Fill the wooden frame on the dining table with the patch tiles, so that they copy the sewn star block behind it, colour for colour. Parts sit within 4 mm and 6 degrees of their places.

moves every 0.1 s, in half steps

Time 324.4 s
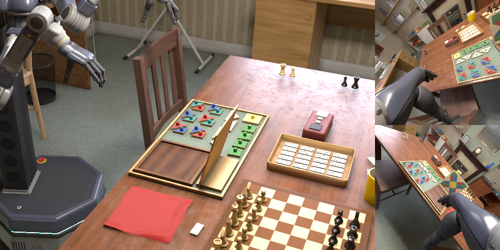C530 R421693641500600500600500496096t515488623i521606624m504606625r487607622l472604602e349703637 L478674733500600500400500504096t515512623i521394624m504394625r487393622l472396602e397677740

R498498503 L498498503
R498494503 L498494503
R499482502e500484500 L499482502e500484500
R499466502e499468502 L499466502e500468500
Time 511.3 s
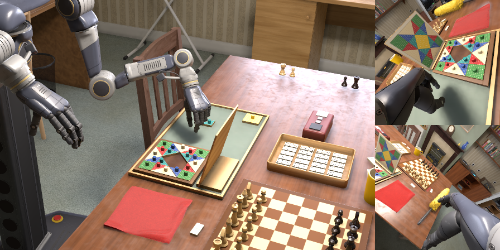C530 R427668516500600500597500475096t515488623i521606624m504606625r487607622l472604602e356678527 L512743658500600499454501589013t515473624i515433626m506457574r490459565l478461559e431715679

L556500594502496501500
L553500590502496501500
L543508576500496500500
L530514556500496500500
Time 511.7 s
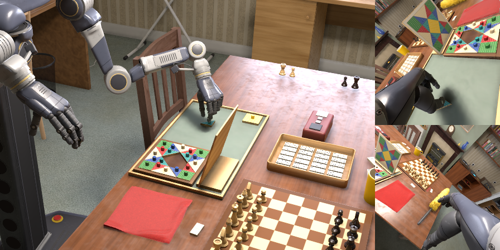C530 R427668516500600500597500475096t515488623i521606624m504606625r487607622l472604602e356678527 L524744677499600499451500587013t515473624i515433626m506457574r490460566l478461559e444711682

L516510530
hold
hold
hold
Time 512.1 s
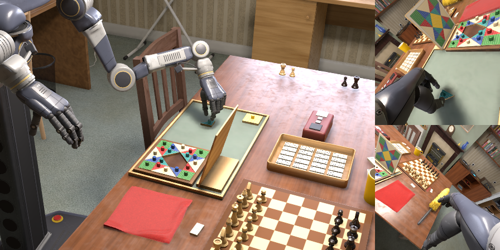C530 R427668516500600500597500475096t515488623i521606624m504606625r487607622l472604602e356678527 L526746680499600499450500587013t515473624i515433626m506457574r490460566l478461559e446710683

hold
hold
L501510503t500497501i500505500
L503522502
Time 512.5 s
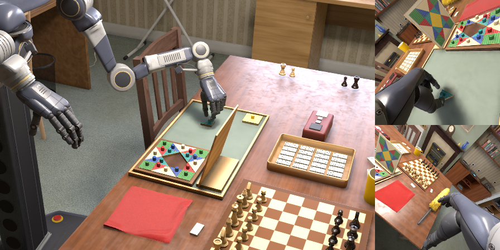C530 R427668516500600500597500475096t515488623i521606624m504606625r487607622l472604602e356678527 L526747680499600500450500587011t516472624i515435626m506457574r490460566l478461559e446710683

L503522502t499496500i500506500
L501516503t499495500i500506500
L499508502t500495500i501506500
Lt500496500i501506500
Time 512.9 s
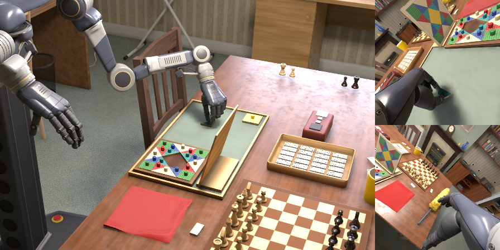C530 R427668516500600500597500475096t515488623i521606624m504606625r487607622l472604602e356678527 L527750680499600500450500587003t515467625i516442626m506456574r490460566l478461559e445710684

Lt500495500i501506500
Lt500496498i500505498
Lt501493498i501507497m500500497r500500497l501499498
hold
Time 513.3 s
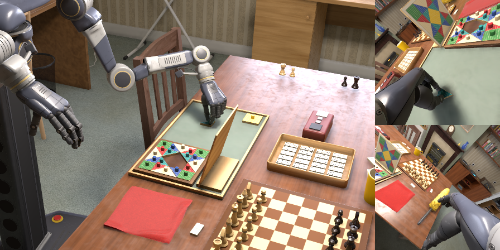C530 R427668516500600500597500475096t515488623i521606624m504606625r487607622l472604602e356678527 L527750680499600500450500587002t515466624i516443626m506456573r490460564l479461558e445710684

Lt501490498i501509498m500500497r500500497l501499497
Lm500500497r500500497
L498492503m500500497l500500498
L499480502
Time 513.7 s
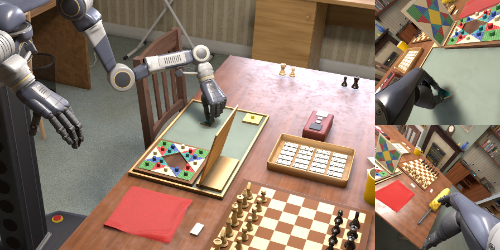C530 R427668516500600500597500475096t515488623i521606624m504606625r487607622l472604602e356678527 L526749681499600500450500587001t515466625i516443627m506456569r490460561l479460556e445710684

L496468495i502510497m500500497r500499498l500500498
L492462483
L484466463
L476474441m500499498r500499498l500499499
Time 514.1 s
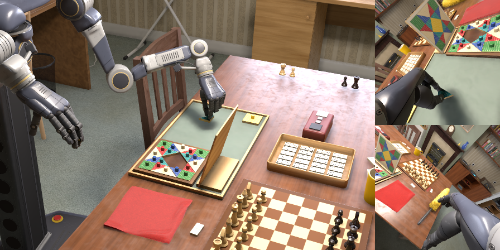C530 R427668516500600500597500475096t515488623i521606624m504606625r487607622l472604602e356678527 L524742674500600500450500587001t515466625i516443627m506456566r490459559l479460554e444710682

L468484424500498500500
L467492416
L464498412e462512478
L464500412
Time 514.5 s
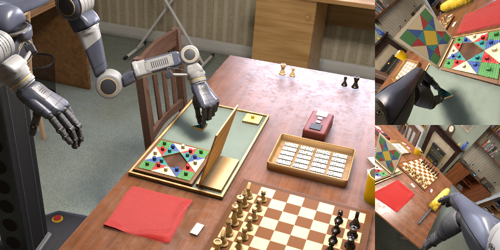C530 R427668516500600500597500475096t515488623i521606624m504606625r487607622l472604602e356678527 L517740655500600500449500586001t515466625i516443627m506455565r490458558l478459553e436713678

L464500412
L464500412498500499500
L464500412
L464498412
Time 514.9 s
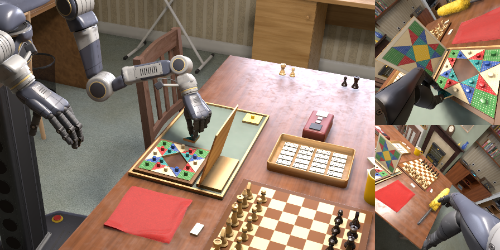C530 R427668516500600500597500475096t515488623i521606624m504606625r487607622l472604602e356678527 L511741638500600500449500586001t515466625i516443627m506455565r490458558l478459553e430715675

L464498412500498500500
L464498412
L465500415
L468498421498500499500
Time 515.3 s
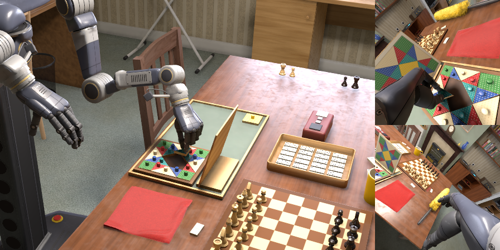C530 R427668516500600500597500475096t515488623i521606624m504606625r487607622l472604602e356678527 L503741616500600500448500586001t515466625i516443627m506455565r490458558l478459553e427715672

L473502435
L481508456
L489514476
L496522492t502491498
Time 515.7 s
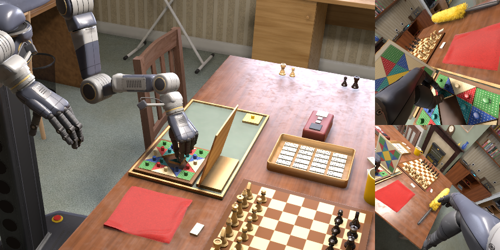C530 R427668516500600500597500475096t515488623i521606624m504606625r487607622l472604602e356678527 L499743607500600500448500586001t515466625i516443627m506455565r490458558l478459553e426715670

L499520502
hold
hold
hold
L501500503
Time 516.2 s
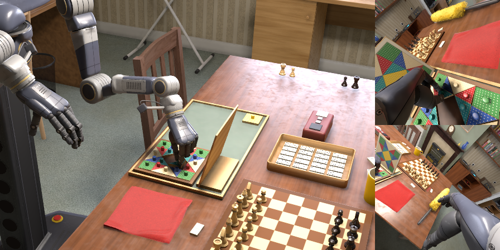C530 R427668516500600500597500475096t515488623i521606624m504606625r487607622l472604602e356678527 L499745607500600500448500586001t515466625i516443627m506455565r490458558l478459553e426715671

L502500504500498500500
L504502505
L502506504
L502510501
